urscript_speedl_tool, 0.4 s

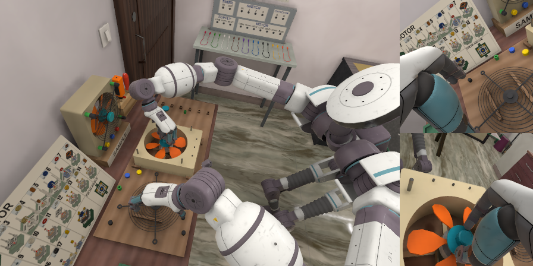R -71 765 629, 0 100 -1, 75 -1 -66, 19, tips 21 31 153, 23 86 154, 9 54 93. L -52 680 273, 0 100 0, 98 0 -18, 119, tips 22 14 152, 30 -130 154, 6 -130 154. Base. Camera 1697, 8 74 66, 99 -11 0

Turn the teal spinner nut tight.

speedl(in_tool([0.001, 0.001, 0.000, 0.00, 0.00, -0.01]), a=5) # right
rq_move(222) # right
set_thumb([0.002, 0.010, 0.000]) # right
set_index([0.000, -0.006, 0.000]) # right
set_middle([0.000, 0.000, 0.000]) # right
speedl(in_tool([0.000, 0.000, 0.000, 0.00, 0.00, 0.00]), a=5) # left
rq_move(0) # left
set_thumb([0.000, 0.000, 0.000]) # left
set_index([0.000, 0.000, 0.000]) # left
set_middle([0.000, 0.000, 0.000]) # left
set_base([0.000, 0.000, 0.000])
